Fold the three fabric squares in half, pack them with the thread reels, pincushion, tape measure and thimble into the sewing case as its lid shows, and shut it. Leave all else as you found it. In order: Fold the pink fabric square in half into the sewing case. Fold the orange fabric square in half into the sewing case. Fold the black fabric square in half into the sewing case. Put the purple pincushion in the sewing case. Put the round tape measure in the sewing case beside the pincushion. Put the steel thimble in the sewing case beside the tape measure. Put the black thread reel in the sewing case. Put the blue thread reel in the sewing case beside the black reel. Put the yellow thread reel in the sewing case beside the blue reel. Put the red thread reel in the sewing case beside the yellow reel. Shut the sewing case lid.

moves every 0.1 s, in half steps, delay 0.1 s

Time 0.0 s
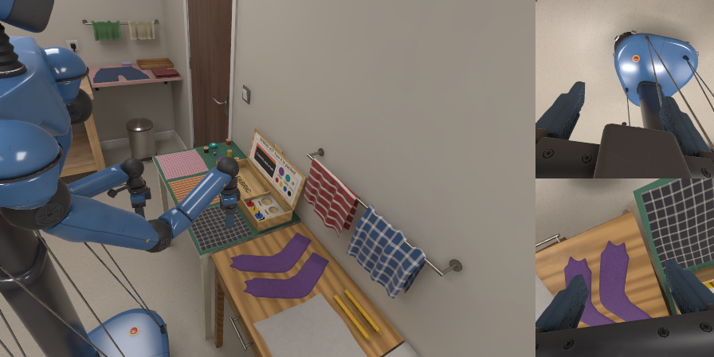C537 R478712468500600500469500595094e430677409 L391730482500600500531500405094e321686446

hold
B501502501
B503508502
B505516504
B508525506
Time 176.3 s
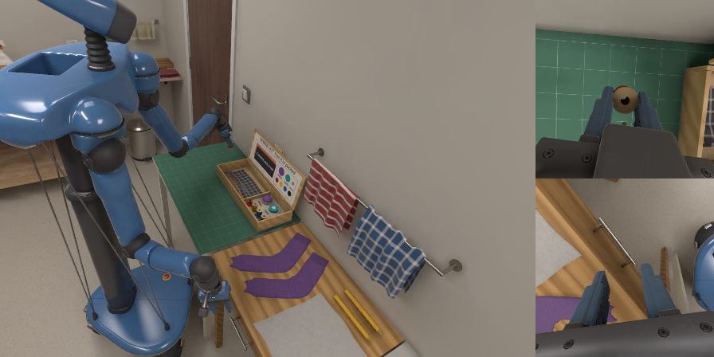C537 R483753397526597501404526497040e402720435 L465748660538591516538500407029e405712584

L528494411500528500500
L528496411500526500500
L527496415498526500500
L527498419498528500500
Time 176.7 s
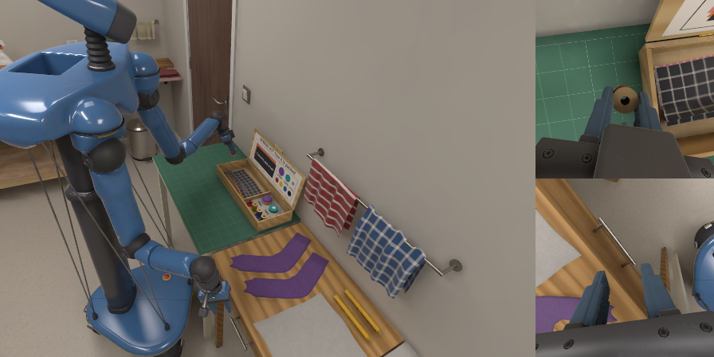C537 R483753397526597501404526497040e402720435 L471746640540591508518500402029e404716574

L529500421500530500500
L529500423500532500500
L528500425498530500500
L528498427498530498500
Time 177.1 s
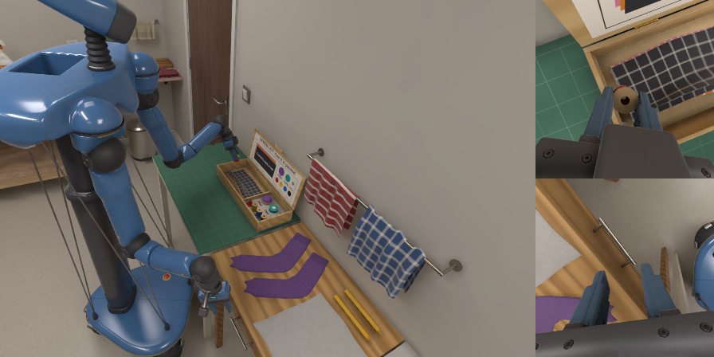C537 R483753397526597501404526497040e402720435 L478746622540592498495500400029e403718568

L528498427500530498500
L526500429500530500500
L524500432500532500500
L522500434500532500500
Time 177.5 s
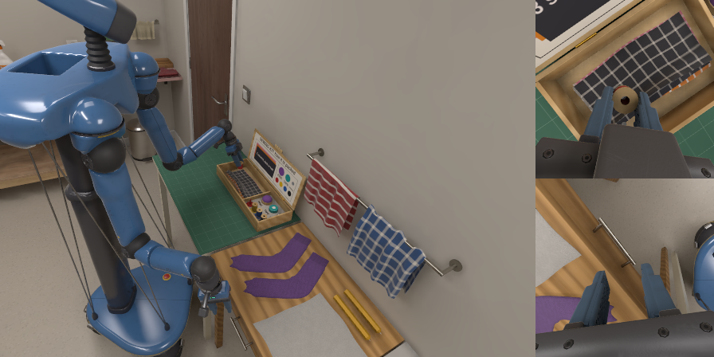C537 R483753397526597501404526497040e402720435 L484746606539591489472500404029e403718564

L520500436498530500500
L519500438498530500500
L517498440500530500500
L515500440500530500500
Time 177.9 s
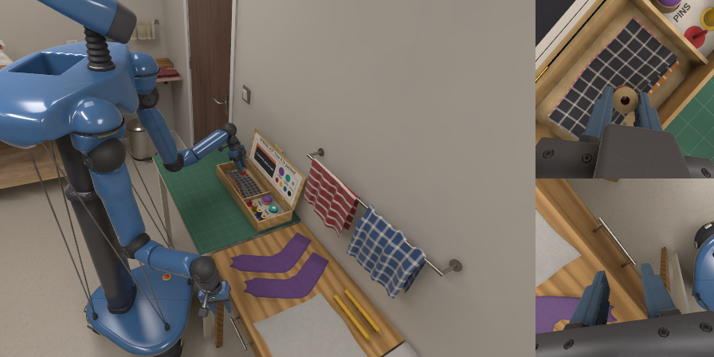C537 R483753397526597501404526497040e402720435 L488746592535591480450500414029e405718562

L515500440500530498500
L515500440500530498500
L517500438500530500500
L518502432498528500500
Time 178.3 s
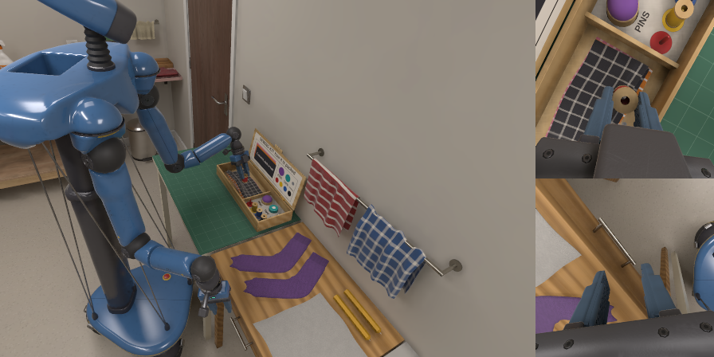C537 R483753397526597501404526497040e402720435 L491746580531591473433501426029e407718560

L520504428498524500500
L524504428500520500500
L524506432500516500500
L519506442500512500500
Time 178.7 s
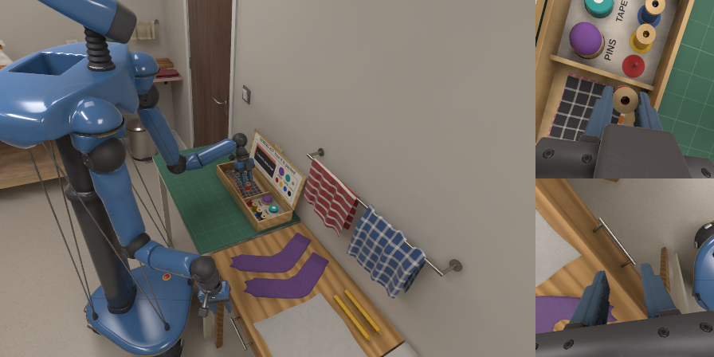C537 R483753397526597501404526497040e402720435 L496747565525591468420500440029e410718558

L514504457500508500500
L508502477
hold
hold
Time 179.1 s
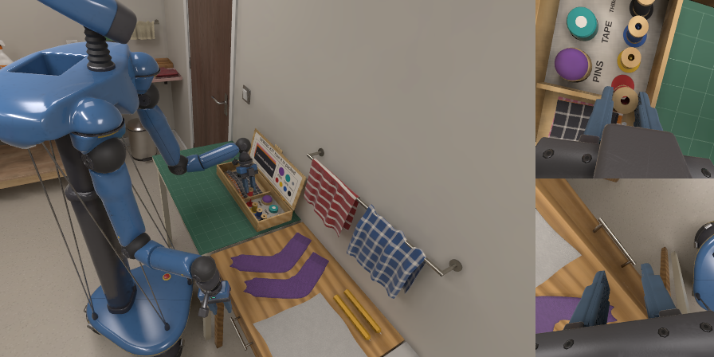C537 R483753397526597501404526497040e402720435 L500748555522592466416500445029e412717556

hold
hold
L502502498
L503504494
L505504492
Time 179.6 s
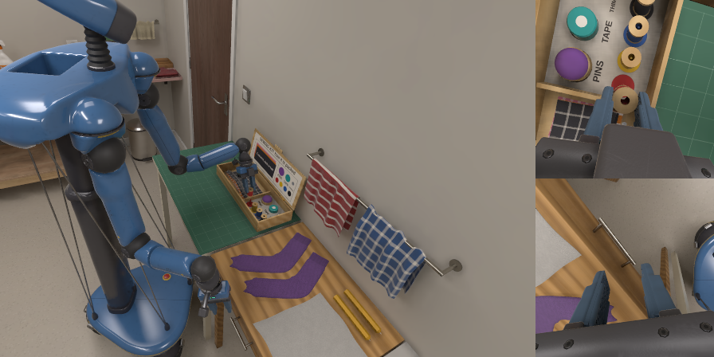C537 R483753397526597501404526497040e402720435 L499748555522591466417500445029e412717556

L507506489
L505510492
L504512496
L502514498
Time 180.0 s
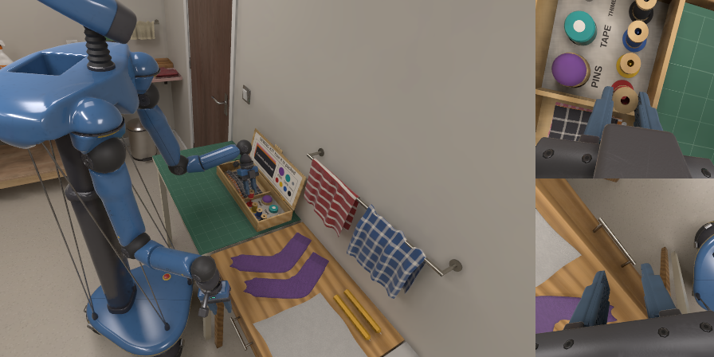C537 R483753397526597501404526497040e402720435 L501750553522591466417500445029e413717555

L500516500
L498516500
L498514500
L500510500
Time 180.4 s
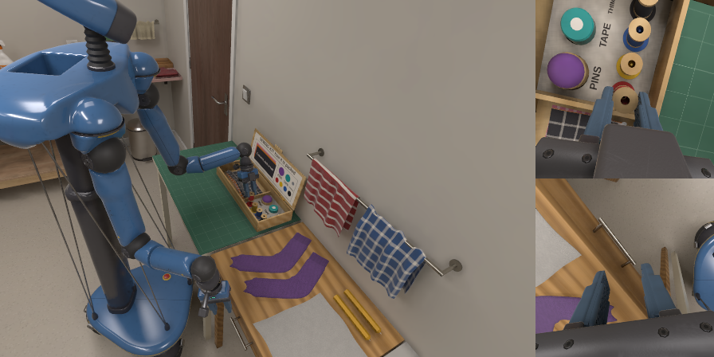C537 R483753397526597501404526497040e402720435 L501754553522591466417500445029e412717555

L500506502
L500504500
hold
hold
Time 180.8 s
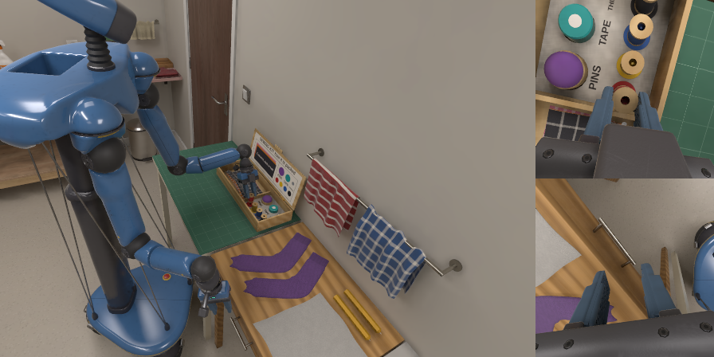C537 R483753397526597501404526497040e402720435 L501756553522591466417500445029e412718555

hold
L500502500
L500506500
L500512500
L500516500
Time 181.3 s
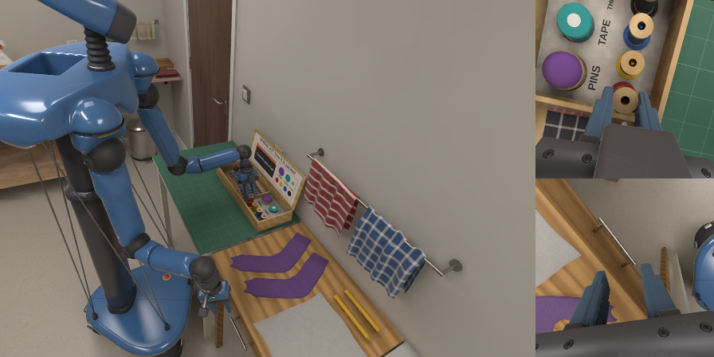C537 R483753397526597501404526497040e402720435 L501757553522591466417500445029e412718555

L500518502
L500518500
L500514500
L500508500
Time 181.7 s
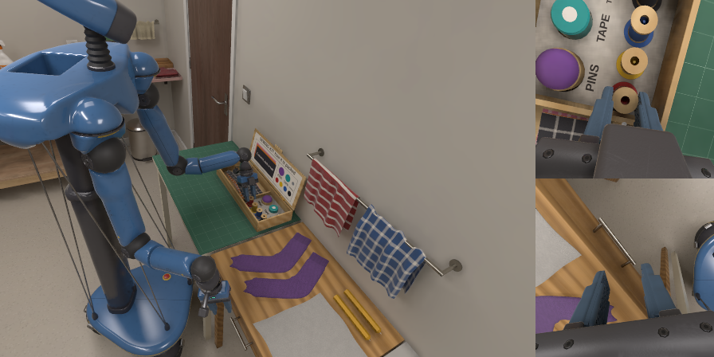C537 R483753397526597501404526497040e402720435 L501761553522591466417500445029e411718555

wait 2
L500500500
hold
L500500500500502500510
L500500500500502500507
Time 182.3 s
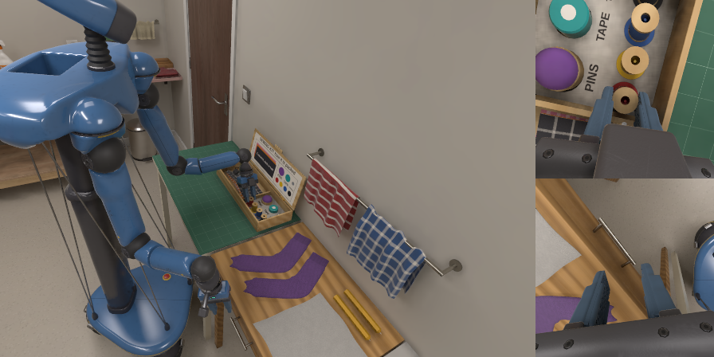C537 R483753397526597501404526497040e402720435 L501762553522591466416500445029e411718555

hold
hold
hold
hold
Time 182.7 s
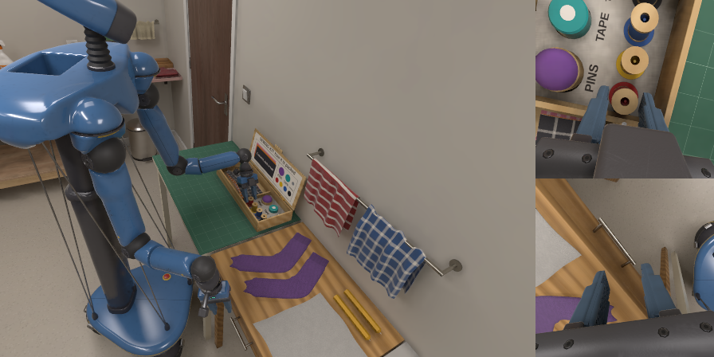C537 R483753397526597501404526497040e402720435 L501762553522591466416500446037e411718555

hold
hold
L498480502
L498462502500498500500
L499452506500494500500
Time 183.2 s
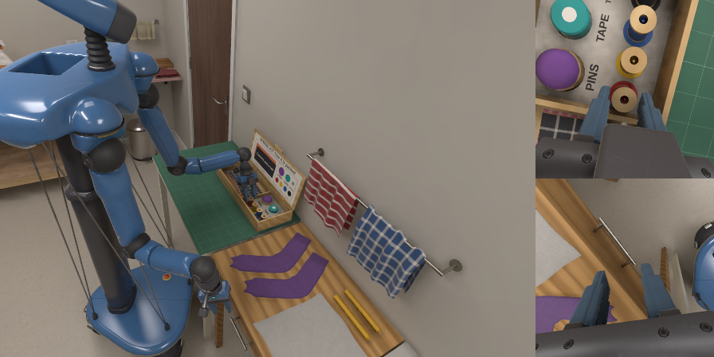C537 R483753397526597501404526497040e402720435 L501759553522591466416500445036e411718555

L499452508500488500506
L503456514500478500500
L508462519498472500510
L512466523498470498500
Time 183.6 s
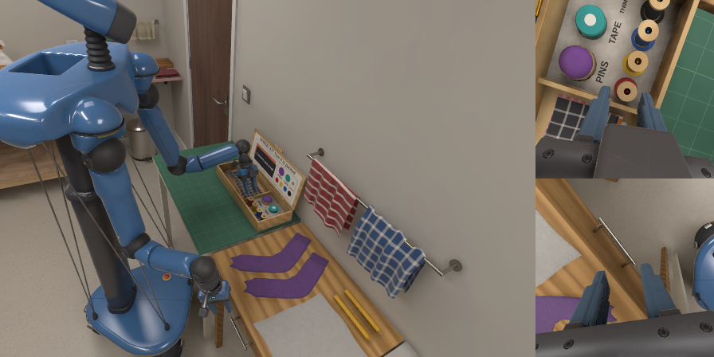C537 R483753397526597501404526497040e402720435 L501749556526591469424500435036e411718555

L512468525500470498514
L512466523500470500500
L512464521500470500505
L512466521500470500500
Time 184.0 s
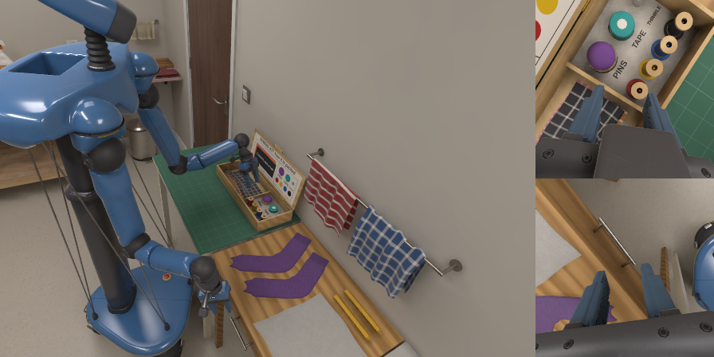C537 R483753397526597501404526497040e402720435 L504741561534591476441500419055e412717556

L510466521500470500504
L510468521500470500500
L512468521500470500505
L512468521500470500500
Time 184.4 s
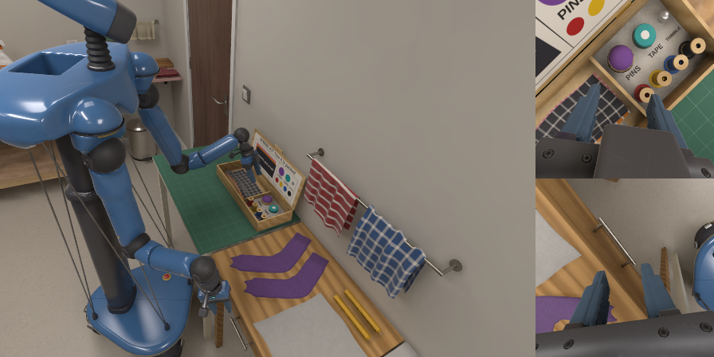C537 R483753397526597501404526497040e402720435 L506734566538591484462500408064e415717557

L512466521500470500504
L512466521500470500500
L512466523500470500505
L512466523500470500500
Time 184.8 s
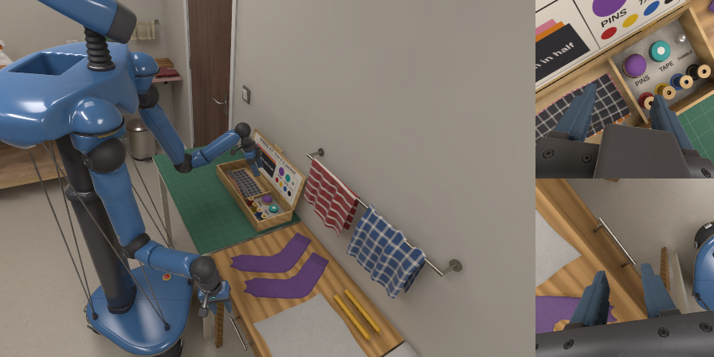C537 R483753397526597501404526497040e402720435 L509727570541591492481500402068e419715557

L514464523500470500505
L516462523502470498500
L516462525502470500504
L520460526500470500500
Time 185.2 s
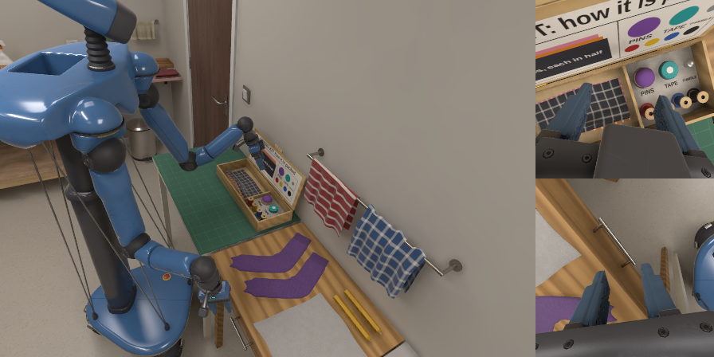C537 R483753397526597501404526497040e402720435 L512718576542591504508500400082e424713558

L522458526500470500505
L527456530500470500500
L531452531500470500505
L531452533500472500500
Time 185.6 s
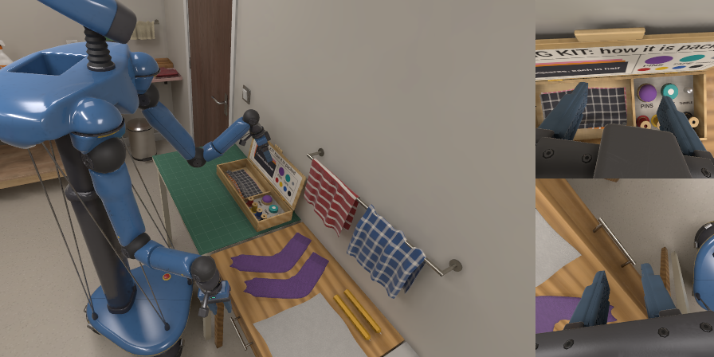C537 R483753397526597501404526497040e402720435 L518709582540591513531500405092e433707560

L531456531500474498500
L526464524500478498500
L520474516500484500500
L509486509
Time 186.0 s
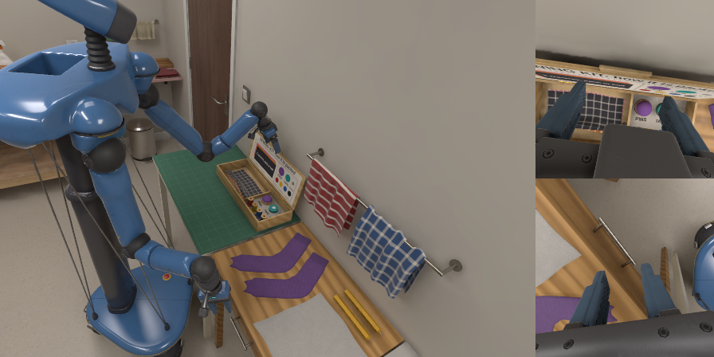C537 R483753397526597501404526497040e402720435 L524701588538591519547500412092e443700563

L502494504
hold
hold
L502502502
L508506503
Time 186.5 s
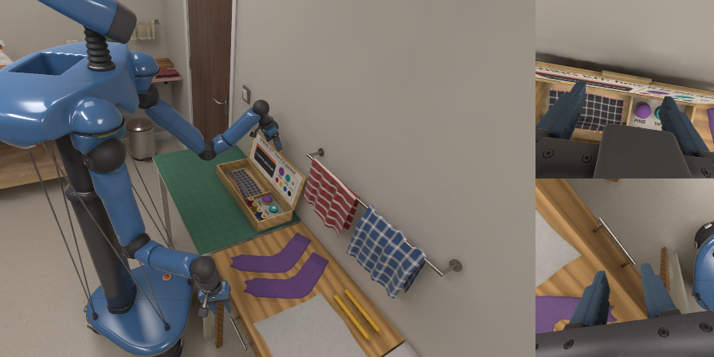C537 R483753397526597501404526497040e402720435 L525699589537591521549500413092e445698563

L512510505
L515512507500500502496
L513514509498500502500
L513514507498500500493
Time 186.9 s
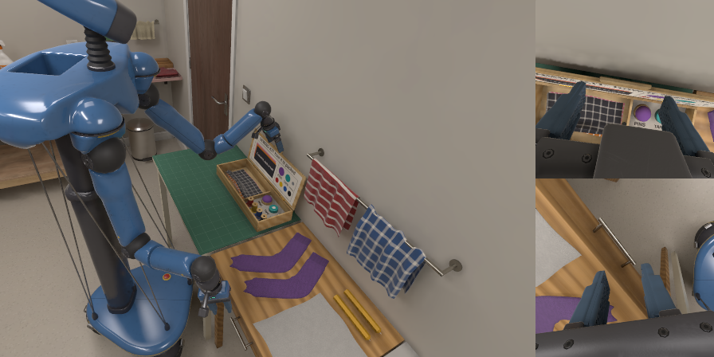C537 R483753397526597501404526497040e402720435 L528701590536591521549500413092e446698563

L510516505
L508518505
L506514503
L502510502
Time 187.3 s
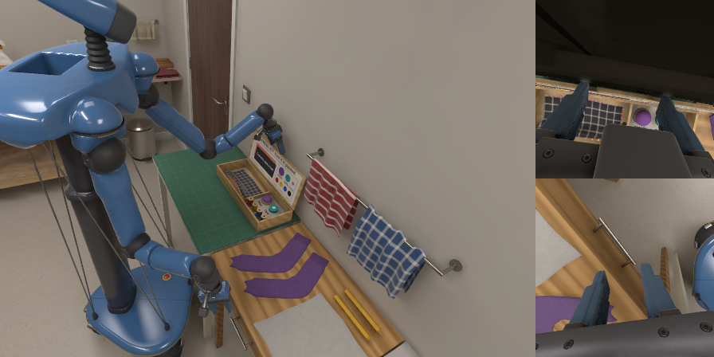C537 R483753397526597501404526497040e402720435 L530705592536591520549500413085e446697564

hold
L500502500
L500500500
hold
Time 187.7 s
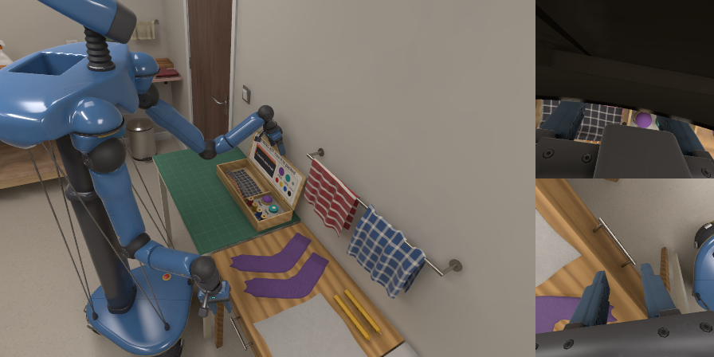C537 R483753397526597501404526497040e402720435 L531706592536591520549500413085e446698564

L500498500500500500489
L500500500
hold
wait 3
L500500500500500500460
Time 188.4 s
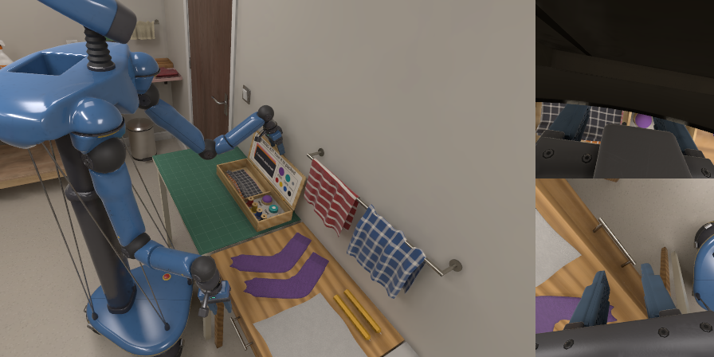C537 R483753397526597501404526497040e402720435 L531707592536591520549500413074e446698564

L500500502500500500460
L500500500500500500490
L500500500500500500490
L500500500500500500490
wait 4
L496498496
L490498495502500500500
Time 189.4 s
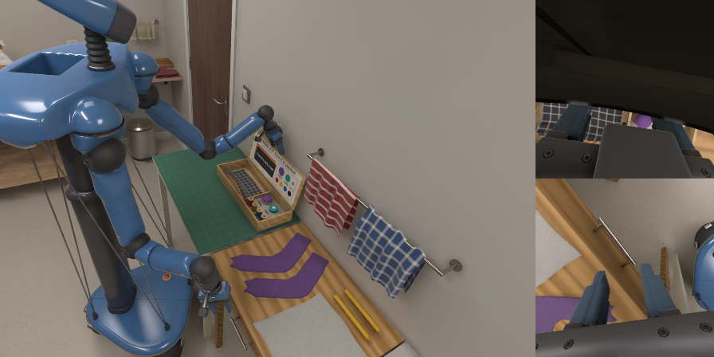C537 R483753397526597501404526497040e402720435 L531707592536591520550500413070e446698564

L483496489502500498500
L477496488502500498500
L475496486502500498500
L473498484502500496500
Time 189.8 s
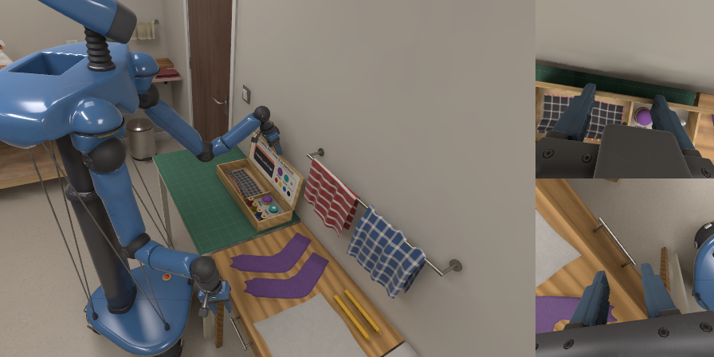C537 R483753397526597501404526497040e402720435 L527706590538590521549500413070e443700563

L468498483502500496500
L466500481502500496500
L468502481502500496500
L470502483502500496500
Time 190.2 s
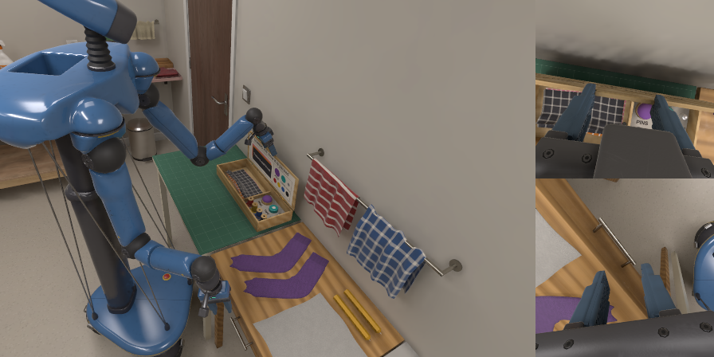C537 R483753397526597501404526497040e402720435 L520706586542588524549500413070e437705560

L479502488
L485502491500500498500
hold
L498500498500500500500
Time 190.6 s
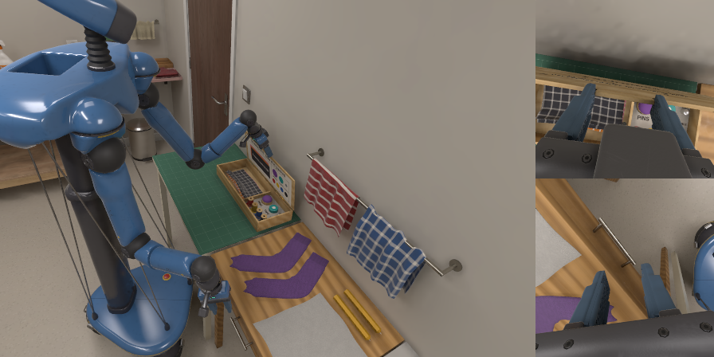C537 R483753397526597501404526497040e402720435 L516706583544587525549500413070e432709558

L500500500
hold
L498500498
L492502495500500498500
L481504490502500498500
L473508484502500496500
